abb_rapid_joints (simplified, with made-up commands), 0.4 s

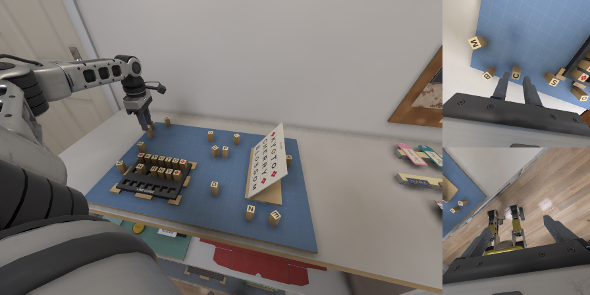R joints 125 52 -90 127 -56 98 -102, 290 -170 264, 0 0 -100, 0 -100 0, 110. L joints 109 81 -118 65 97 -83 -72, 382 617 74, 0 0 -100, -82 -57 0, 30. Torso joints 350. Base. Head 37 40. Camera 108 51 432, 61 46 -65, 60 -80 0
T_ROB_R: MoveAbsJ [125.2,51.7,-90.0,126.8,-55.7,98.5,-102.2], v10, fine, tool0;
T_ROB_R: g_MoveTo 110.0;
T_ROB_L: MoveAbsJ [108.9,80.8,-118.0,64.7,96.6,-82.9,-72.2], v10, fine, tool0;
T_ROB_L: g_MoveTo 29.9;
Set_torso [349.8];
Set_base [0.0,0.0,0.0];
Set_head [37.1,40.2];

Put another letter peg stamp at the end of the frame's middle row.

T_ROB_L: MoveAbsJ [105.3,80.0,-118.5,63.7,98.3,-79.1,-73.3], v60, fine, tool0;
